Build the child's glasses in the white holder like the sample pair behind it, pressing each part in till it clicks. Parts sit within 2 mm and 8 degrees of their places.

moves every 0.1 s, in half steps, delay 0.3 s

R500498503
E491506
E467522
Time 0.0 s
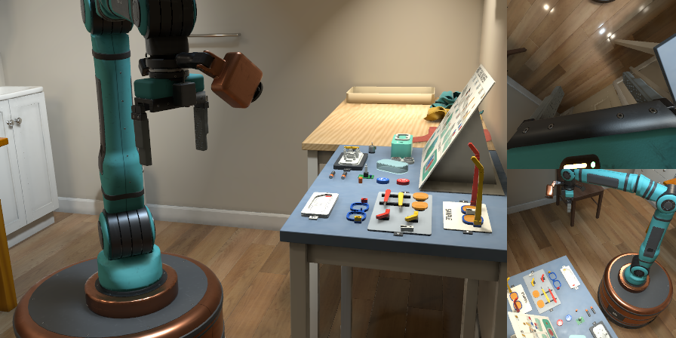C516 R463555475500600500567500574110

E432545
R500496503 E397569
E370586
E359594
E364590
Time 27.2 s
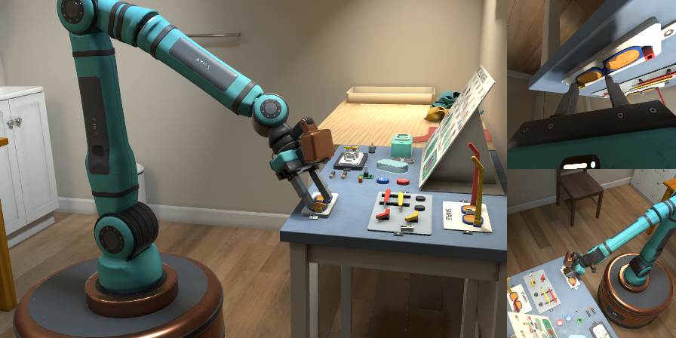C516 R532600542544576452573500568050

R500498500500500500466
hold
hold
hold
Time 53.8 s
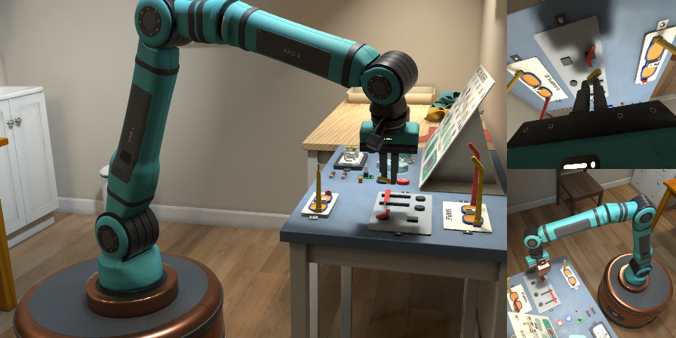C516 R565585529508596526405500531008

R446470509454500515500
R448470509452500516500
R447470511453498516500
R447470511452500516500
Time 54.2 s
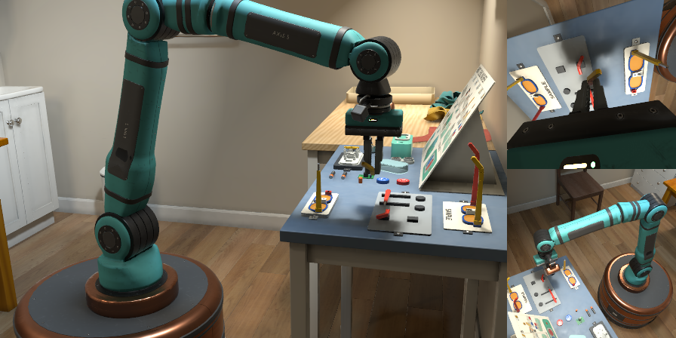C516 R557580530500600500405500531008

R447470511452500515500
R445474511452500515500
R443480512454500515500
R441488513454500515500
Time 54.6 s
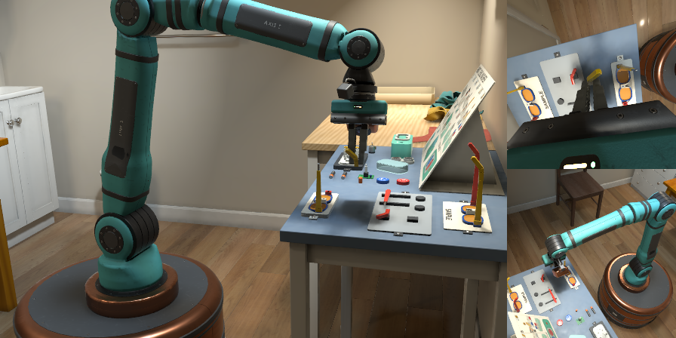C516 R549576532491596474405500531008

R438498516456500514500
R442506517460500513500
R450512514470500510500
R464512512479500507500
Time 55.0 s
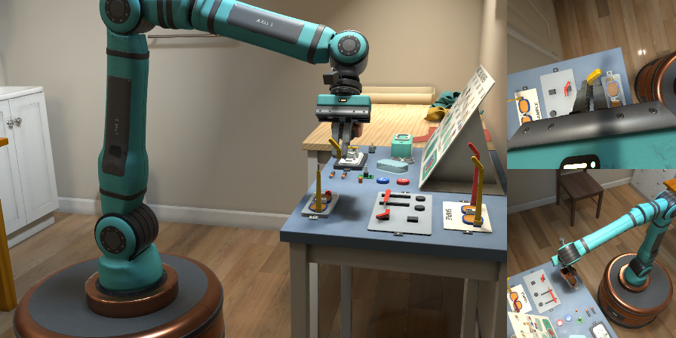C516 R540573534484585449405500531008

hold
hold
hold
hold
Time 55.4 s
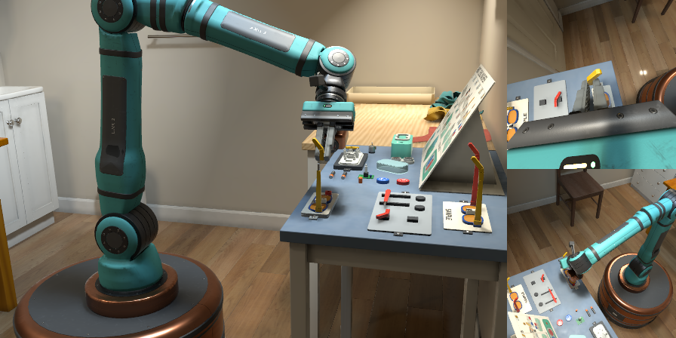C516 R531575536479572434405500531008

R497500499
R497504499
R497506499
R498506501
R498508501
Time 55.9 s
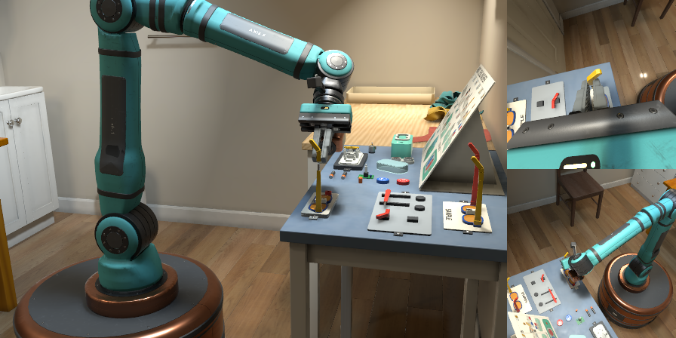C516 R531575536478571433405500531008

R498510501
R498510501
hold
hold
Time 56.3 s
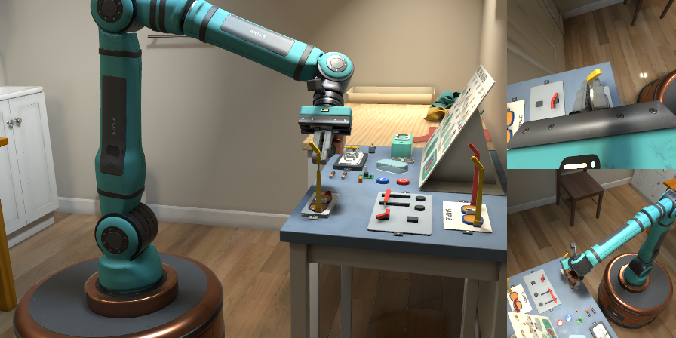C516 R530576536478571433405500531008

hold
R496504501
R496512499
R497518499502500499500
R497522499504500499500
